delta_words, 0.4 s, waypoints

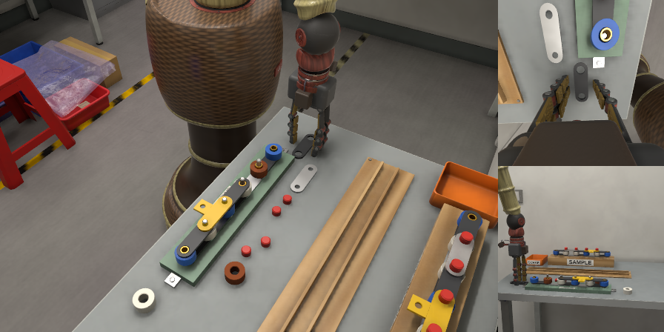R 126 680 748, 0 100 0, -84 0 54, 52. Base. Camera 1481, -1 72 70, 100 1 0

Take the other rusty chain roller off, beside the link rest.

R left 7 up 27 near 6 tipaway 0 open 1 B500500500
